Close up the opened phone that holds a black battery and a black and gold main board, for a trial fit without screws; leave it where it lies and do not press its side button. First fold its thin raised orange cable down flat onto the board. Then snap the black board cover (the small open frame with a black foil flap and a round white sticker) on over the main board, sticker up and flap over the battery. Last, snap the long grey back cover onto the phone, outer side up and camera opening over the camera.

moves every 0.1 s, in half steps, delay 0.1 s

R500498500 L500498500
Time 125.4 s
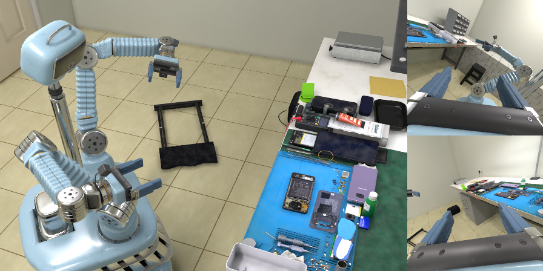C539 R462722483581507558558500419094e369726514 L463722602503508400404471495094e384715642

R500492500 L500492500
R500478500e500482500 L500478500e500482500
R498460500e500464500 L498460500e500464500
R498446500e500450500 L498446500e500450500
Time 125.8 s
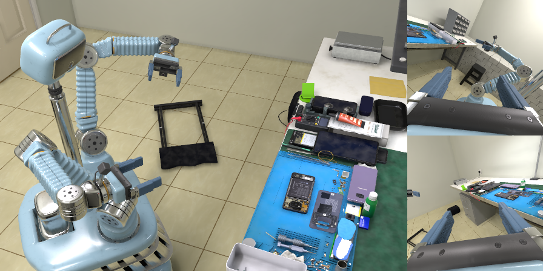C539 R462719483581507558558500419094e369725514 L463719602503508400404471495094e384714642

R498442500e502450500 L498442500e500450500
R500444500e502452500 L500444500e500452500
R500454500e500454500 L500452498e500452500
R500472498e498462500 L500470498e500460500
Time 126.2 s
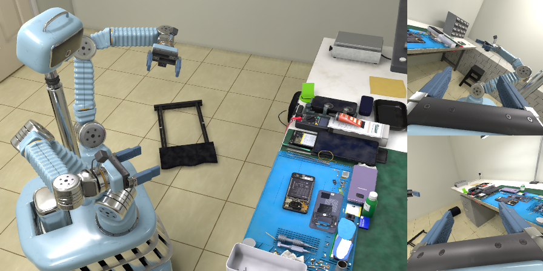C539 R462709483581507558558500419094e369716514 L463709602503508400404471495094e384705642

R498488498
L498496500
L498498500
hold
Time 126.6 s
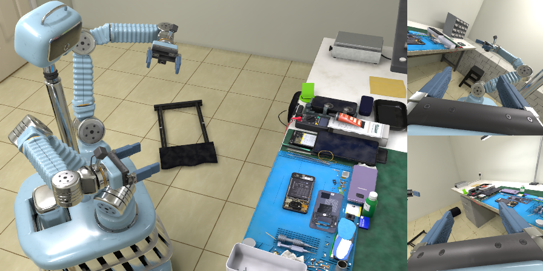C539 R462707483581507558558500419094e369711514 L463707602503508400404471495094e384700642

R500496500
R504498500498500500500
R518500501488500497500
R538502505472500496500
R568506507452500492500
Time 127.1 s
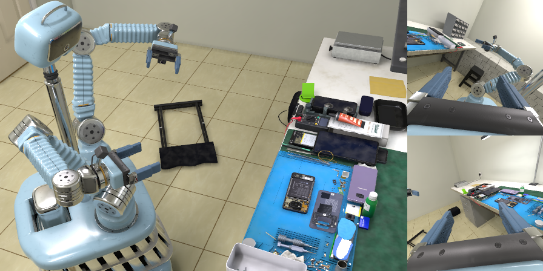C539 R463707483581508558558497419094e370711514 L463707602503508400404471495094e384700642

R592510509437500491500
R610514511427498490500
R612516511423496490500
R610518509422492492500
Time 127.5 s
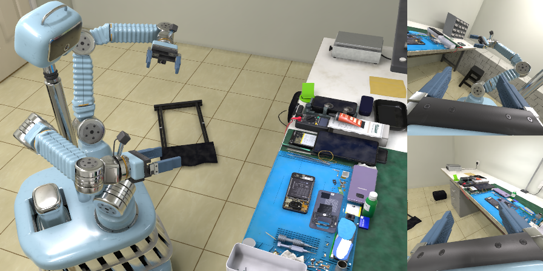C539 R479709485582525552558465426094e376707511 L463707602503508400404471495094e384700642

R612520509420488494500
R612522509422484496500
R612524509424482496500
R610526509426478498500
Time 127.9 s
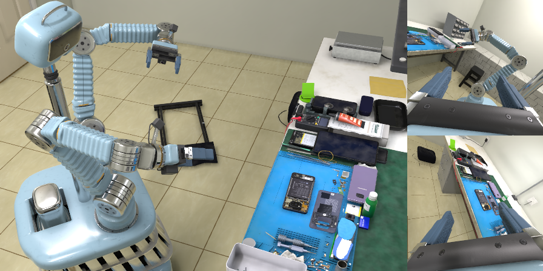C539 R500713487579545540560432459094e388701506 L463707602503508400404471495094e384700642

R608526508426474502500
R608528508425472506500
R608530506427470506500
R608534508431468509500
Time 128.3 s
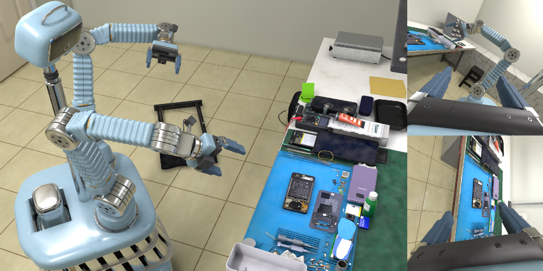C539 R522719489573563526564423506094e406696502 L463707602503508400404471495094e384700642

R608536508435464513500
R606536508437462515500
R606538506436460517500
R606540506438458519500
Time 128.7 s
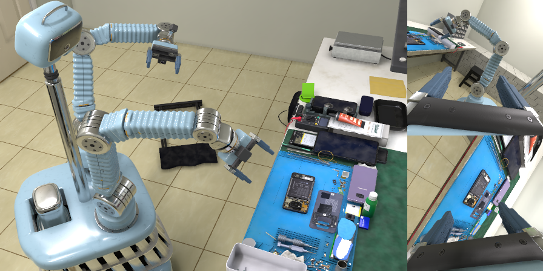C539 R542726490563577512563442552094e428696496 L463707602503508400404471495094e383700642

R602540508442458522500
R602542508446456526500
R596540508450458524500
R576532506460466521500
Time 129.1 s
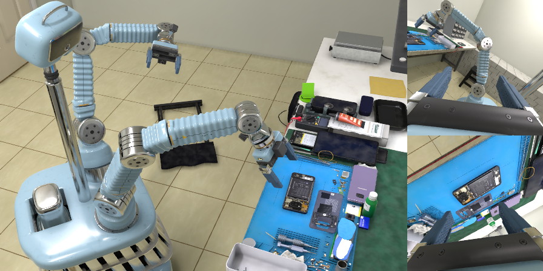C539 R562734492549587496548477584094e456706489 L463707602503508400404471495094e383700642

R552522504471478514500
R524508502485490507500
R508502501494496502500
hold
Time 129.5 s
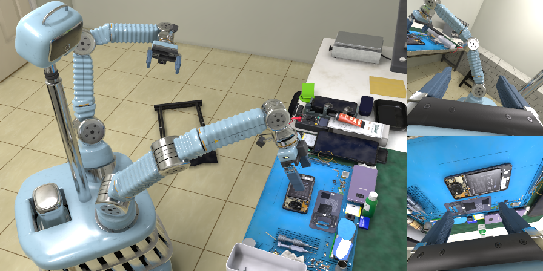C539 R573740493541590486534499594094e475716494 L463707602503508400404471495094e383700642

hold
hold
hold
R498494500
R496492500
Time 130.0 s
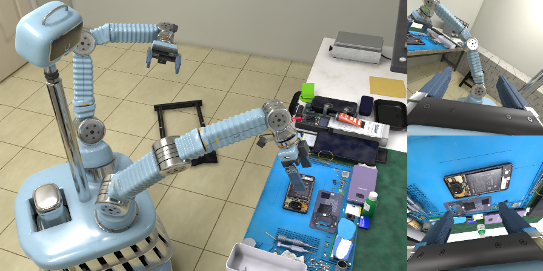C539 R574740493541590485534500594094e475716494 L463707602503508400404471495094e383700642

hold
R496494500
hold
hold
R504506496498500498460
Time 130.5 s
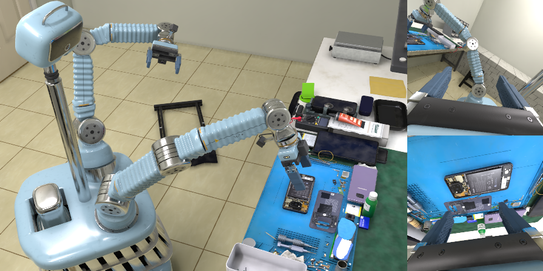C539 R573739492541590485534500594094e475716494 L463707602503508400404471495094e383700642

R513516491498500498460
R523534482498500496460
R532544476498500496460
R536548475498500496460
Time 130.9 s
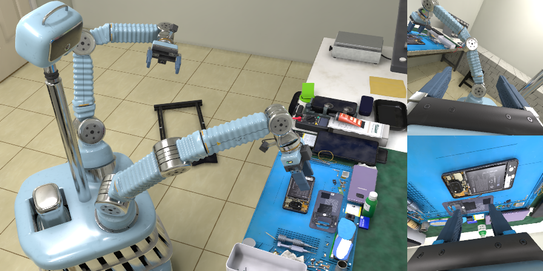C539 R577744490543589484534500594048e476717493 L463707602503508400404471495094e383700642

R536542481498500498460
R527532486498500498500
R517526491
R504516496
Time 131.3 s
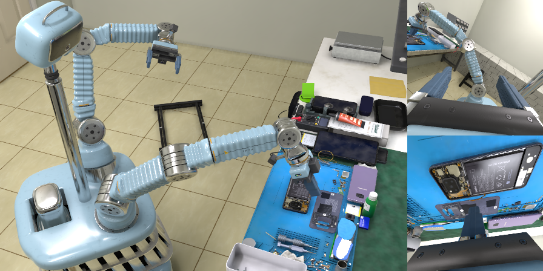C539 R583752487544588484534501594000e480721492 L463707602503508400404471495094e383700642

R492512501
R483504507
R479500506
R481498507
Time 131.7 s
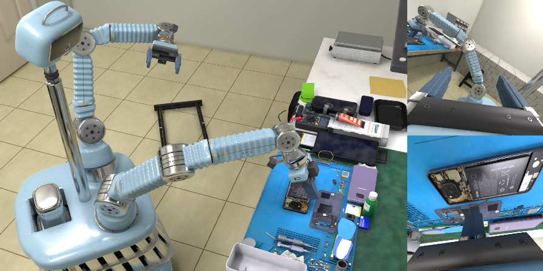C539 R582755487544588483534501594000e479720490 L463707602503508400404471495094e383700642

R483500507e485492489
R485502507
R486504505
R488506503
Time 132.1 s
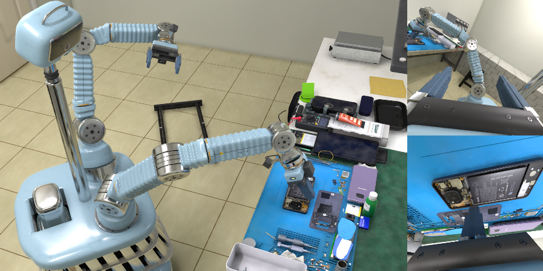C539 R579756488544588483534501594000e475718489 L463707602503508400404471495094e383699642

R492504501
R496506502
R498504502
R498502500
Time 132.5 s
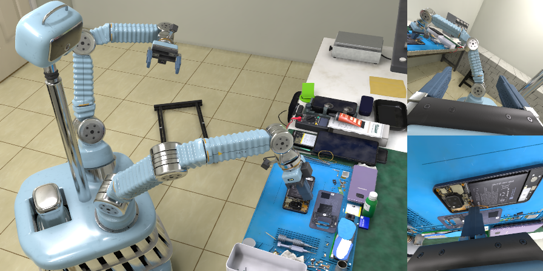C539 R578758488544588483534501594000e474717488 L463707602503508400404471495094e383699642

R498500500
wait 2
R498496500
R498492500
R498484496
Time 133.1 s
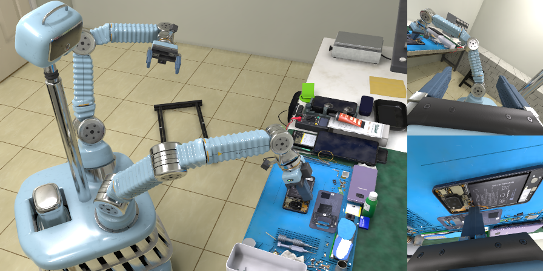C539 R578758488544588483534501594000e473717488 L463707602503508400404471495094e383699642

R501476490500500498500
R504478474
R507486458498500496540
R512494445498498496540
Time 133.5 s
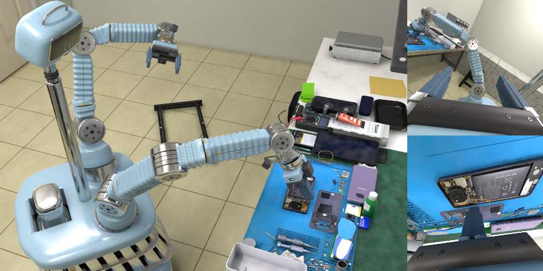C539 R579755485545588483534500594000e474717488 L463707602503508400404471495094e383699642

R513494441498498494540
R512496445498498494534
R510500451498500494500
R506502468498500496500
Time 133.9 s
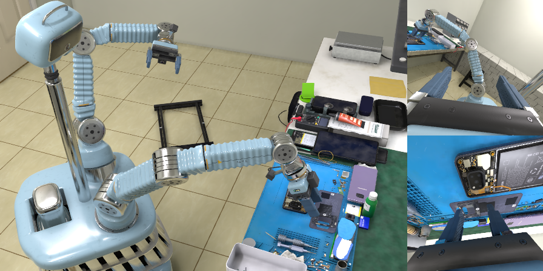C539 R582755474548586483533500595055e475719485 L463707602503508400404471495094e383699642

R503502482
R500500494
hold
hold
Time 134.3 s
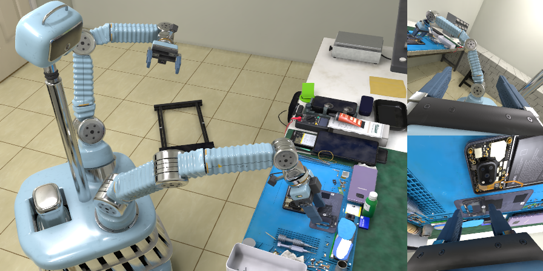C539 R583756471549585483533500595055e475720484 L463707602503508400404471495094e383699642

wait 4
R498496502
hold
hold
R498498502
R498502502
R498508502
R498510502
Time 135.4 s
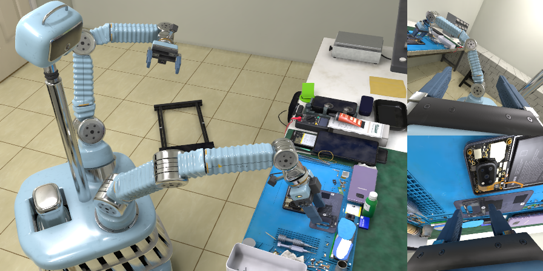C539 R583756471549585483533500595055e475720484 L463707602503508400404471495094e383699642

R498510502
R496508502
R498504500
R498500500
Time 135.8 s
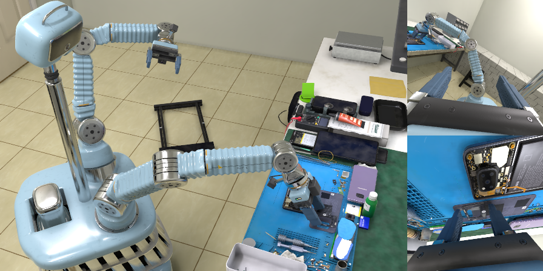C539 R583759471549585483533500594055e474720483 L463707602503508400404471495094e383699642

hold
hold
hold
R498498502500500502497
hold
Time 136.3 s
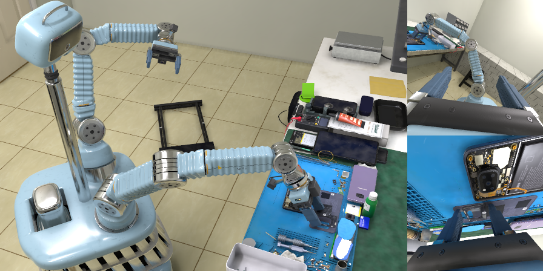C539 R583760471549585483533500594055e474720483 L463707602503508400404471495094e383699642

R498498500500500500497
hold
R498498500500500500497
hold
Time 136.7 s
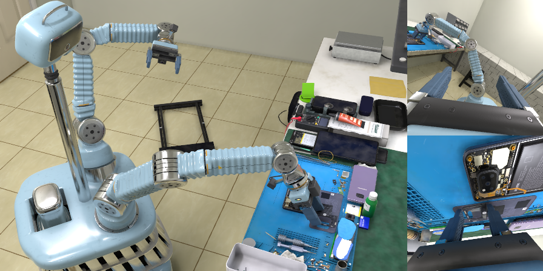C539 R582760471549586483533500594049e474720483 L463707602503508400404471495094e383699642

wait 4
R498496500
R498492500
R498484500
R496474504
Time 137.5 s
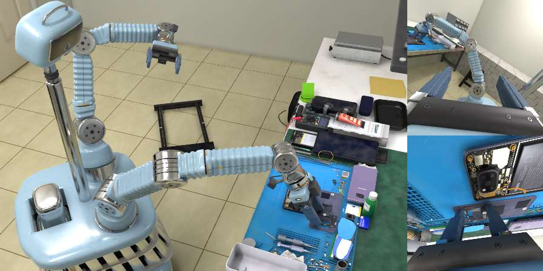C539 R582759471548586483533500594048e475720483 L463707602503508400404471495094e383699642

R485470511
R474470520500500502500
R457476533
R446482544502502504500
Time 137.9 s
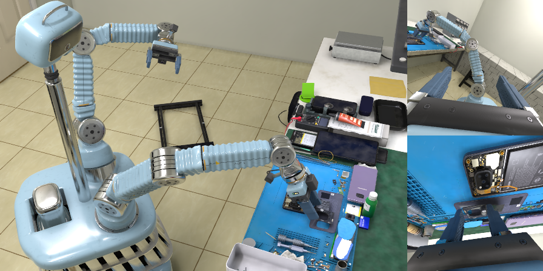C539 R580755474548586483533501594048e473718484 L463707602503508400404471495094e383699642

R438486549502502504500
R438490549502502504500
R446494544502500504500
R457498535502500504500
